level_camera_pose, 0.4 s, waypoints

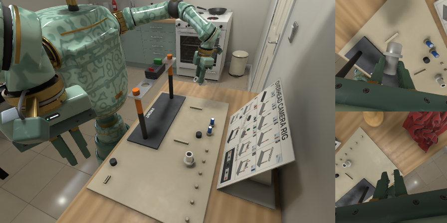R -183 260 194, 3 100 -4, -77 0 -64, 14. L 133 426 749, -15 99 -4, 27 0 -96, 27. Base. Camera 632, -3 64 77, 100 5 0
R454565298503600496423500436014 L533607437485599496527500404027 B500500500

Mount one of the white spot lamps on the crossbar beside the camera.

L519590436454585475549500413016
